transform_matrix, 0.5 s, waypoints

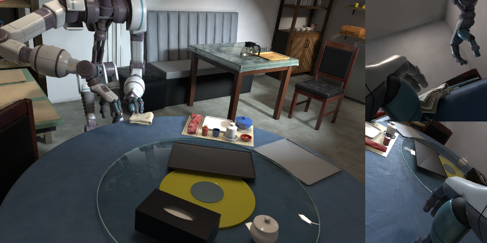R 672 -162 110, 4 3 -100, 87 49 5, 58, tips 21 19 154, 30 97 155, 5 97 155. L 498 49 7, 84 -25 -48, -50 -5 -86, 75, tips 22 -10 153, 30 -106 155, 6 -106 155. Base. Camera 2048 -608 794, -76 48 -43, 49 86 9
right matrix: -0.493 0.869 0.043 0.672 0.870 0.492 0.025 -0.162 0.001 0.050 -0.999 0.110; gripper: 0.058; thumb: 0.021 0.019 0.154; index: 0.030 0.097 0.155; middle: 0.005 0.097 0.155
left matrix: -0.188 -0.502 0.844 0.498 -0.968 -0.052 -0.247 0.049 0.168 -0.863 -0.476 0.007; gripper: 0.075; thumb: 0.022 -0.010 0.153; index: 0.030 -0.106 0.155; middle: 0.006 -0.106 0.155
base: 0.000 0.000 0.000

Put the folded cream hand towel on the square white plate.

right matrix: -0.493 0.869 0.043 0.671 0.870 0.492 0.026 -0.162 0.001 0.050 -0.999 0.110; gripper: 0.059; thumb: 0.021 0.020 0.154; middle: 0.006 0.097 0.154
left matrix: -0.199 -0.443 0.874 0.508 -0.957 -0.104 -0.271 0.050 0.211 -0.890 -0.403 0.013; gripper: 0.067; thumb: 0.022 -0.014 0.153; index: 0.030 -0.101 0.155; middle: 0.006 -0.102 0.155
